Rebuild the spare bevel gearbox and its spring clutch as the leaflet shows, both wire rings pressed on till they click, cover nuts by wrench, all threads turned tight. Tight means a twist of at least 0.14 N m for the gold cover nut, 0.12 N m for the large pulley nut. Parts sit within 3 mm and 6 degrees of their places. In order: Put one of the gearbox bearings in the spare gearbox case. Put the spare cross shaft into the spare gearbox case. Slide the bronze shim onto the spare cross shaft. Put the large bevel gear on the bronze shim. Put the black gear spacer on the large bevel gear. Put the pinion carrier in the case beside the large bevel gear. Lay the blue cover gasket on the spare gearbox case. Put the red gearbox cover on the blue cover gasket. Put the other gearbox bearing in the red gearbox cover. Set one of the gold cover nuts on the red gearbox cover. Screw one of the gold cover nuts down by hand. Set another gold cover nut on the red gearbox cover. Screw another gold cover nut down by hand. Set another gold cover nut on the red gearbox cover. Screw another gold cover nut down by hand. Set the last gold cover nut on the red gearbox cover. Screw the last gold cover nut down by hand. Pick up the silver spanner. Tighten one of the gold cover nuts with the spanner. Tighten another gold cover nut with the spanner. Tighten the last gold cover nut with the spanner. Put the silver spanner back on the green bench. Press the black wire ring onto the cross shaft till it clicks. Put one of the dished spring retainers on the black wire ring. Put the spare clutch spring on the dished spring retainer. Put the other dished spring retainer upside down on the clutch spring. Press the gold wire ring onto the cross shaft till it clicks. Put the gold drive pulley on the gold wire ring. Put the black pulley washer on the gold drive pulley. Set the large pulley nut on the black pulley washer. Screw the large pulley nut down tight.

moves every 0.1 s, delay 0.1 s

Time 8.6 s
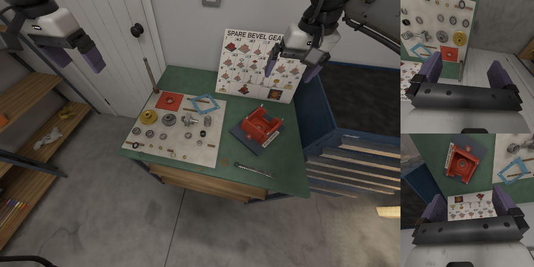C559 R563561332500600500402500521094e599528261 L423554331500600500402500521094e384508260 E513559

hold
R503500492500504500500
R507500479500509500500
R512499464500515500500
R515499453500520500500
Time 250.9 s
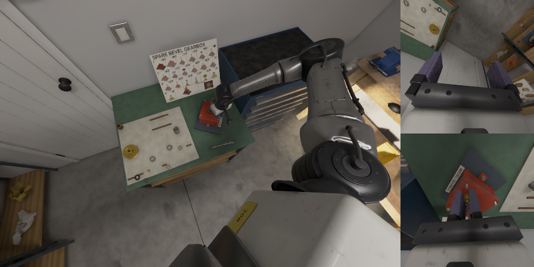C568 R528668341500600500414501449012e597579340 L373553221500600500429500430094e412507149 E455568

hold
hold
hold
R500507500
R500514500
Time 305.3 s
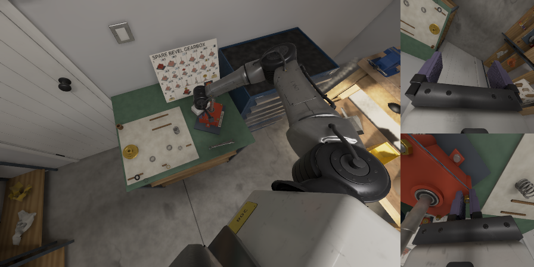C568 R502679348500600500426500432012e569586344 L373553221500600500429500430094e412507149 E455568

R500500499500543500500
R500500499500552500500e502503499
R500500499500553500500
R500500499500553500500
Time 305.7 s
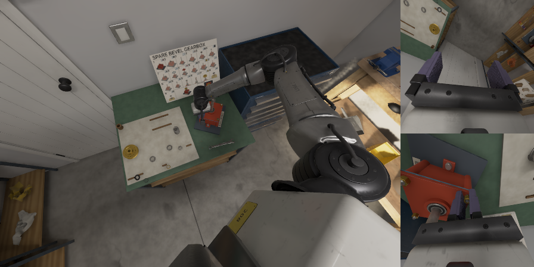C568 R502679348500600500400500493012e570588344 L373553221500600500429500430094e412507149 E455568

R500500499500553500500
R500500499500553500500e502504499
R500500499500553500500
R500500499500553500500
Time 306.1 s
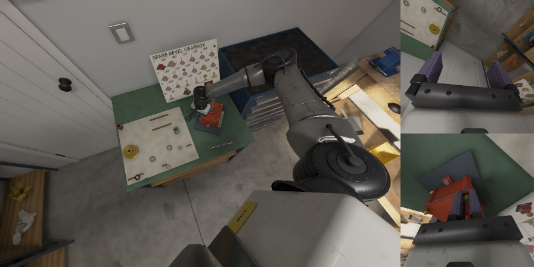C568 R502679348501600500423500564012e572590343 L373553221500600500429500430094e411507149 E455568

R500500499500553500500
R500500499500552500500e502503499
R500500499500553500500
R500500499500553500500
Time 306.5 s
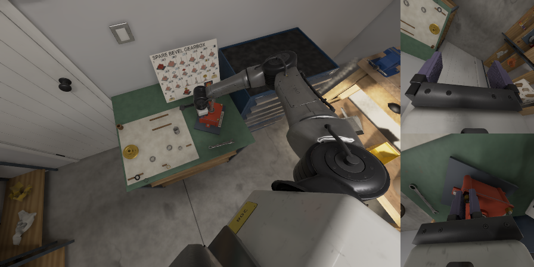C568 R502679348500600500489500599012e573592343 L373553221500600500429500430094e412507149 E455568

R500500499500553500500
R500500499500553500500e502503499
R500500499500553500500
R500500499500552500500
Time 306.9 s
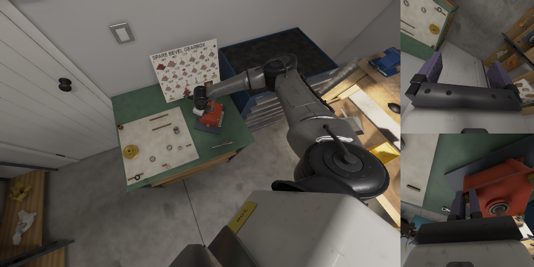C568 R502679348500600500561500580012e574594342 L373553221500600500429500430094e412507149 E455568

R500499499500552500500
R500499499500552500500
R500499499500553500500e501503499
R500499499500553499500
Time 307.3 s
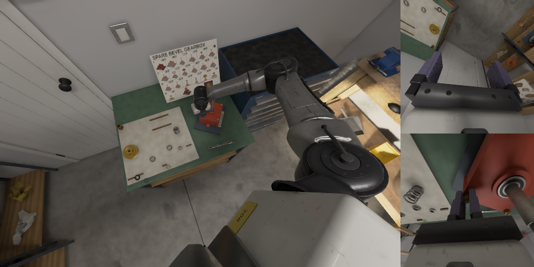C568 R502679348500600500599500516012e575596341 L373553221500600500429500430094e412507149 E455568

R500499499500549499510
R500499499500532500508
hold
hold
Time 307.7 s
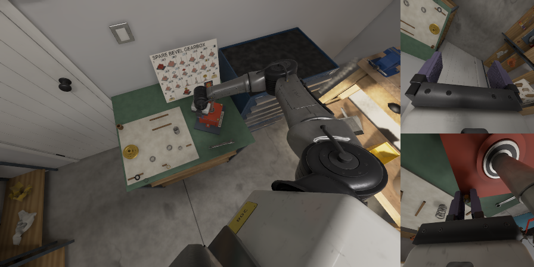C568 R502679348500600500595500469020e576598341 L373553221500600500429500430094e412507149 E455568

R500500501500496500500
R500500500500479500500
R500500500500460500500
R499500500500449500500
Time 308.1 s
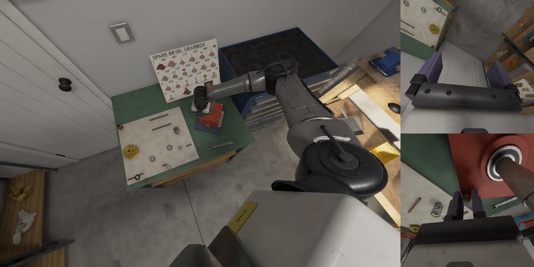C568 R502679348500600500600500498020e575597341 L373553221500600500429500430094e411507149 E455568

R500500500500447500500e496493503
R500500500500447500500
R500500500500447500500
R500500500500447500500
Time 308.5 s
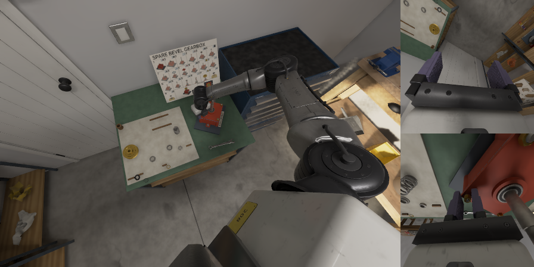C568 R502679348500600500573500568020e574595342 L373553221500600500429500430094e412507149 E455568

R500500500500448500500
R500500500500448500500e497494502
R500500500500447500500
R500500500500447500500
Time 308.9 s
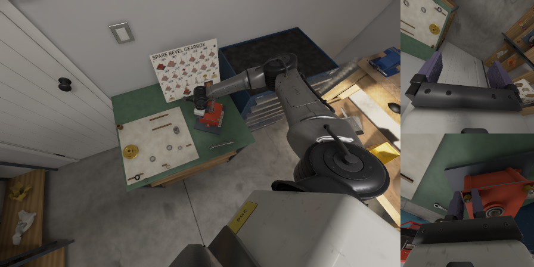C568 R502679348500600500507500600020e573592343 L373553221500600500429500430094e412507149 E455568

R500500500500447500500
R500500500500447500500e496493502
R500499501500447500500
R500499501500448500500
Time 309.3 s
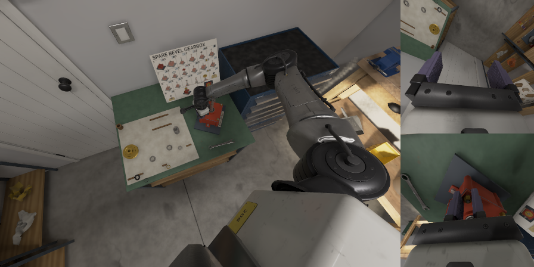C568 R502679348500600500436500577020e572590343 L373553221500600500429500430094e412507149 E455568

R500501499499448500500
R500500499500447500500
R500500500500447500500
R500500500500447500500e495493502
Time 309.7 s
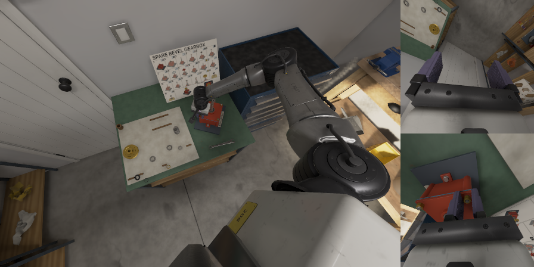C568 R502679348500600500401500511020e571589344 L373553221500600500429500430094e411507149 E455568

R500500500500447500500
R499499501500448500500
R501500500500451500500
R500500500500468500500
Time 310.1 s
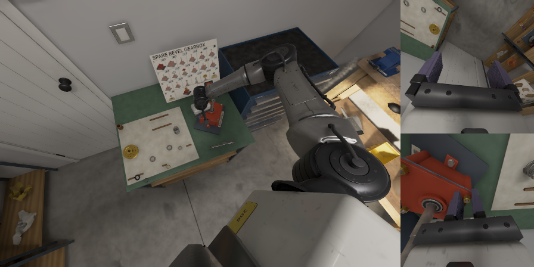C568 R502679348500600500419500441020e570587344 L373553221500600500429500430094e411507149 E455568

hold
hold
R500500500500500500488
hold
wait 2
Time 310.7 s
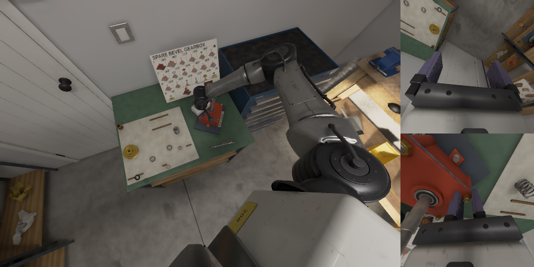C568 R502679348500600500426500432020e569587344 L373553221500600500429500430094e412507149 E455568

hold
hold
hold
hold
R500500499500521500500
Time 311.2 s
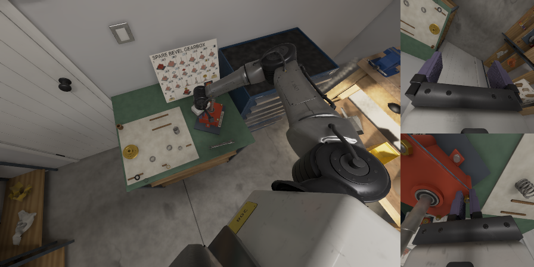C568 R502679348500600500426500432012e569587344 L373553221500600500429500430094e411507149 E455568

R500500499500543500500
R500500500500553500500e502504499
R500500500500553500500
R500500500500553500500
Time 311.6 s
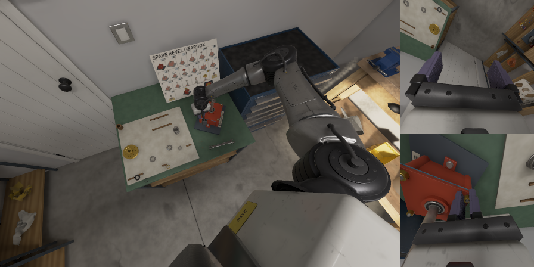C568 R502679348500600500401500484012e571588344 L373553221500600500429500430094e411507149 E455568

R500500500500553500500e503504499
R500500500500553500500
R500500500500552500500
R500500500500552500500e502503499
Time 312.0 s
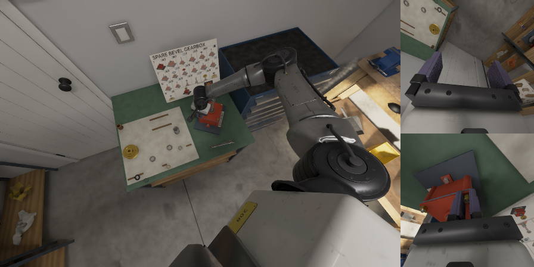C568 R502679348500600500418500557012e572590343 L373553221500600500429500430094e412507149 E455568

R500500499500553500500
R500500499500553500500
R500500499500552500500
R500500499500552500500
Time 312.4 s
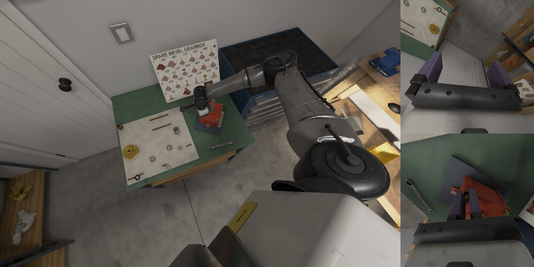C568 R502679348500600500479500598012e573592343 L373553221500600500429500430094e412507149 E455568

R500500499500553500500e502503499
R500500499500553500500
R500500499500553500500
R500500499500552500500
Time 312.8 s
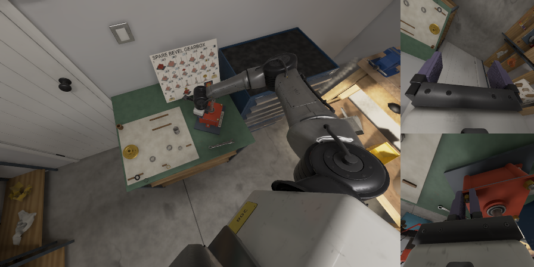C568 R502679348500600500552500585012e574594342 L373553221500600500429500430094e412507149 E455568

R500500499500553500500e502503499
R500500499500553500500
R500500499499553500500
R500500499499552500500
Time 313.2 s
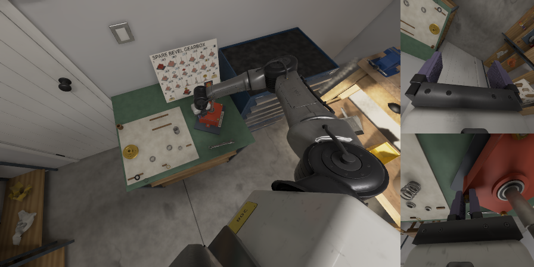C568 R502679348500600500597500526012e575596341 L373553221500600500429500430094e412507149 E455568

R500499499500549500510
R500499499500532500508
hold
hold
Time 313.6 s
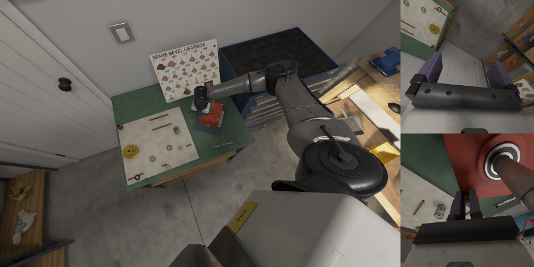C568 R502679348500600500595500470012e576598341 L373553221500600500429500430094e412507149 E455568

hold
R500500500
R500501500500496500500
R500500500500479500500e497495502
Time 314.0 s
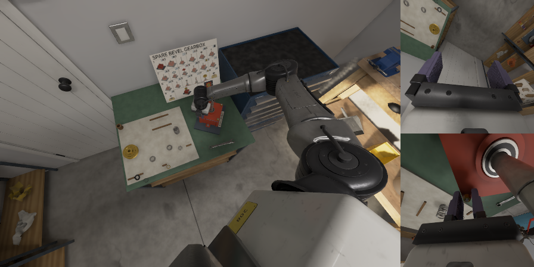C568 R502679348500600500595500470020e576598341 L373553221500600500429500430094e412507149 E455568

R500500500500460500500
R500499501500450500500
R500500500500447500500
R500500500500447500500
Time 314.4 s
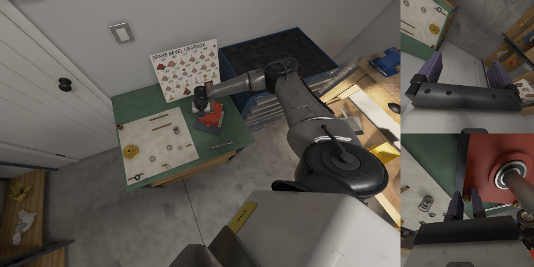C568 R502679348500600500597500526020e575596342 L373553221500600500429500430094e412507149 E455568

R499500500500447500500e497494502
R500500500500447500500
R500500500500448500500
R500500500500447500500
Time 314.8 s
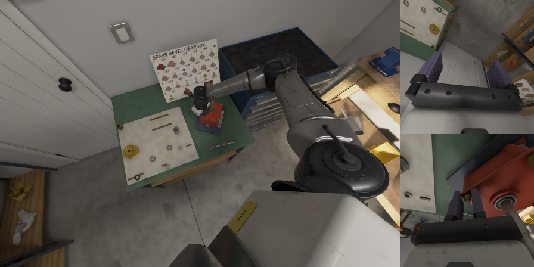C568 R502679348500600500552500586020e574594342 L373553221500600500429500430094e412507149 E455568

R500500500500447500500e497494502
R500500500500447500500
R500499500500448500500
R500500500500448500500
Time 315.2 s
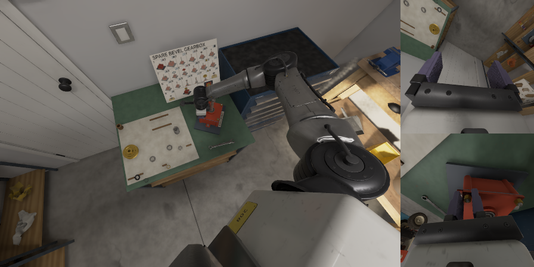C568 R502679348500600500478500598020e573592343 L373553221500600500429500430094e412507149 E455568

R500500500500448500500e496493502
R500500500500447500500
R500500500500447500500
R500500500500447500500
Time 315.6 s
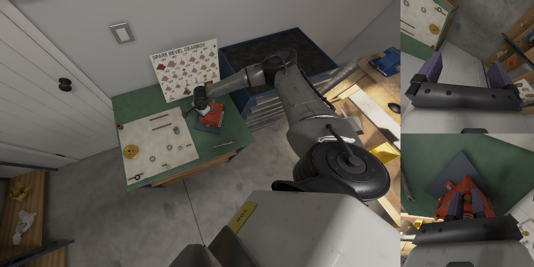C568 R502679348500600500417500556020e571589344 L373553221500600500429500430094e411507149 E455568

R500500500500447500500
R500500500500448500500
R500500500500448500500e495494502
R500500500500447500500
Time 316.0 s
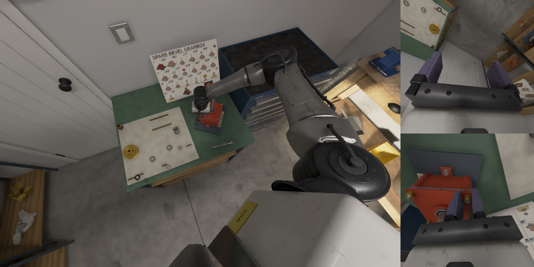C568 R502679348500600500401500483020e570588344 L373553221500600500429500430094e411508149 E455568

R500499500500451500500
R500500500500469500500
R500500500500487500500
hold
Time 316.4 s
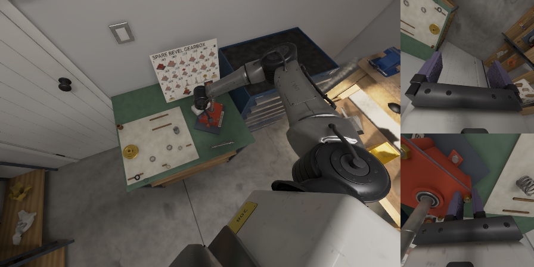C568 R502679348500600500426500433020e570586344 L373553221500600500429500430094e412507149 E455568

R500500500500500499487
hold
hold
hold
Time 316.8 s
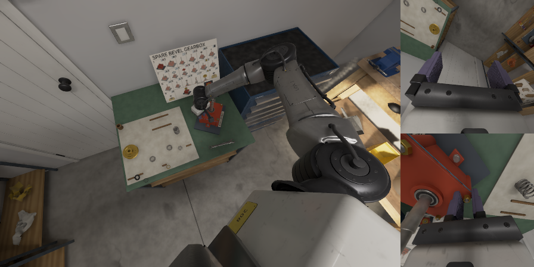C568 R502679348501600500426501432013e569586345 L373553221500600500429500430094e412507149 E455568

hold
hold
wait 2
R500500499500521501500
R500500499500543501500
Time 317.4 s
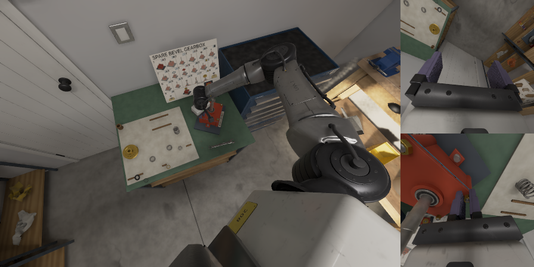C568 R502679348501600500425501434012e570587344 L373553221500600500429500430094e412507149 E455568

R500500499500553500500e502504499
R500500499499553500500
R500500499499553500500
R500500499500553500500
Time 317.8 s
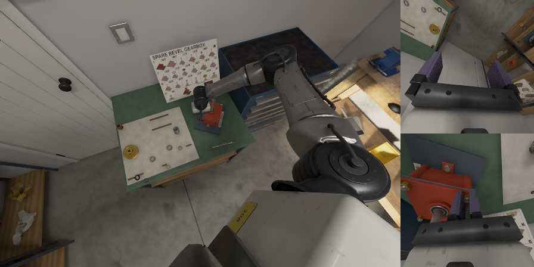C568 R502679348500600500400500502012e571589344 L373553221500600500429500430094e412507149 E455568

R500500499500553500500e502503499
R500500499500553500500
R500500499500553500500
R500500499500553500500
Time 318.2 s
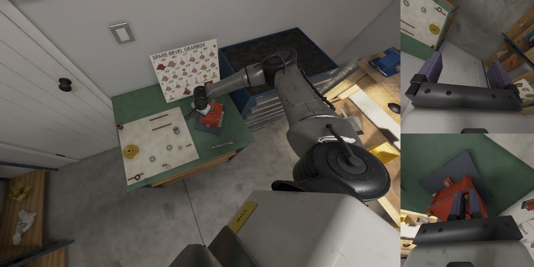C568 R502679348500600500429500571012e572591343 L373553221500600500429500430094e411507149 E455568

R500500499500553500500e502504499
R500500499500553500500
R500500499500553500500
R500500499500553500500
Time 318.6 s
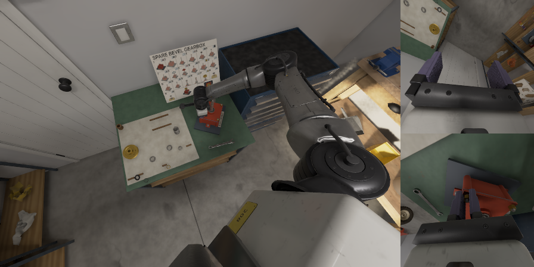C568 R502679348500600500498500600012e573593343 L373553221500600500429500430094e412507149 E455568

R500500499500552500500e502503499
R500500499500553500500
R500500499500553500500
R500499499500553500500
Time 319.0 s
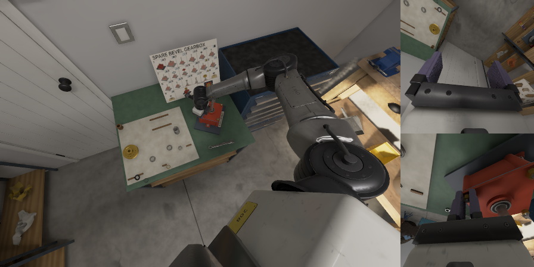C568 R502679348500600500567500574012e574595342 L373553221500600500429500430094e412507149 E455568

R500499499500553500500e502503499
R500499499500553500500
R500499499500552500500
R500499499500549500510
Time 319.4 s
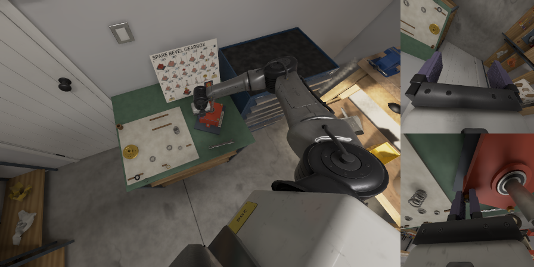C568 R502679348501600500600499507012e575597341 L373553221500600500429500430094e412507149 E455568

R500499499500532500508
hold
hold
hold
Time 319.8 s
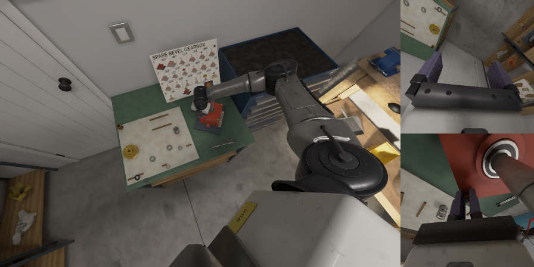C568 R502679348500600500595500469019e576598341 L373553221500600500429500430094e412507149 E455568

R500500501
R500500501500497500500
R500500500500479500500
R500500500500459500500e498494502
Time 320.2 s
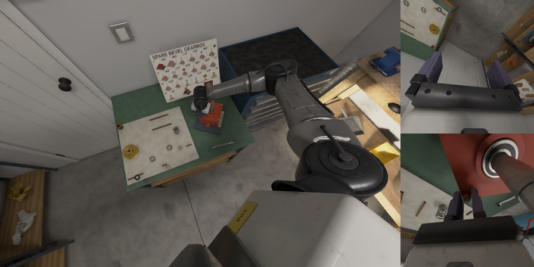C568 R502679348501600500597500474020e575597341 L373553221500600500429500430094e412507149 E455568

R500500500499449500500
R500500500499448500500
R500500500500448501500
R500500500500447501500e496492503
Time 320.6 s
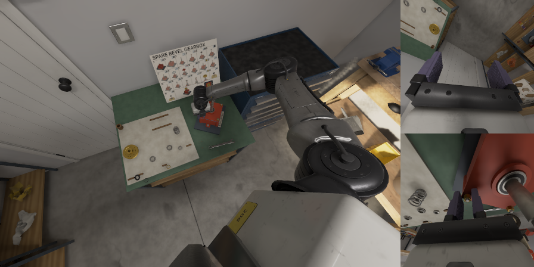C568 R502679348501600500590500544020e575595342 L373553221500600500429500430094e412507149 E455568

R500500500500447500500
R499500500500447500500
R500500500500447500500
R501500500500447500500
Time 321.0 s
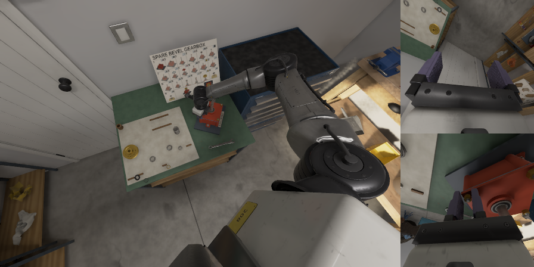C568 R502679348500600500534500594020e573593343 L373553221500600500429500430094e412507149 E455568

R500499501500448500500
R500500500500448500500
R500500500500447500500e496493502
R500500500500447500500
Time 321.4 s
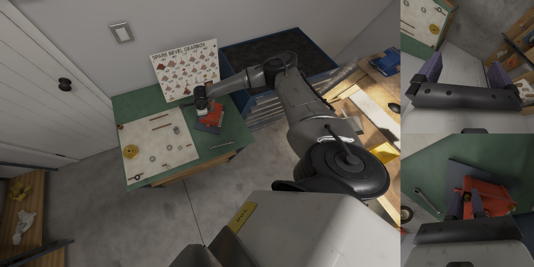C568 R502679348500600500460500592020e572591343 L373553221500600500429500430094e412507149 E455568

R500500500500447500500
R500500499499447500500
R499500500499447500500
R499500501500448500500e495494502
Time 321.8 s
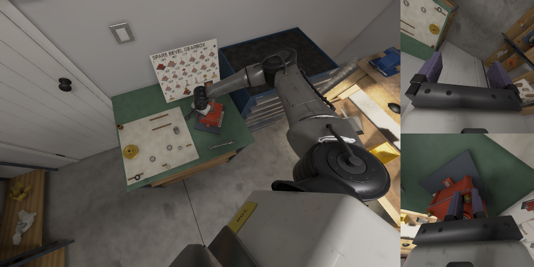C568 R502679348500600500408500539020e571589344 L373553221500600500429500430094e411507149 E455568

R500500500500448500500
R500499499500447500500
R501500500500447500500
R500500500500450500500
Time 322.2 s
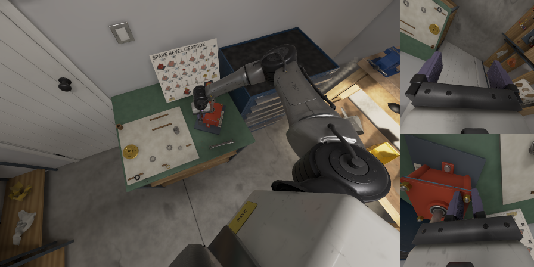C568 R502679348500600500406500465020e570587344 L373553221500600500429500430094e412507149 E455568

R500500500500468500500
hold
hold
R500500501500500500487
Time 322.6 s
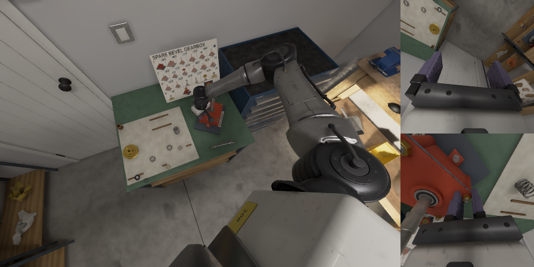C568 R502679348500600500426500433020e569587344 L373553221500600500429500430094e412507149 E455568

hold
R500500500
hold
hold
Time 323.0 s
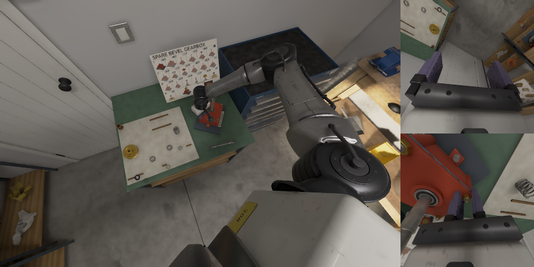C568 R502679348500600500426500433013e570587344 L373553221500600500429500430094e412507149 E455568

hold
hold
hold
R500500499500521500500e500499500
R500500499500543500500
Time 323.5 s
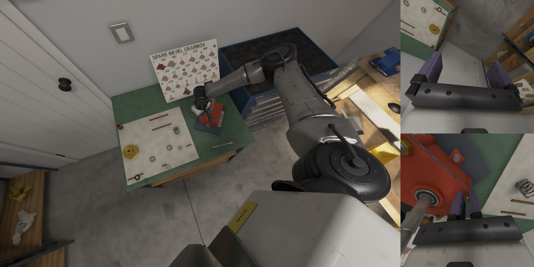C568 R502679348500600500420500441012e570587344 L373553221500600500429500430094e412507149 E455568

R500500499500552500500
R500500499500553500500
R500500499499553500500
R500500499500554500500e502504499
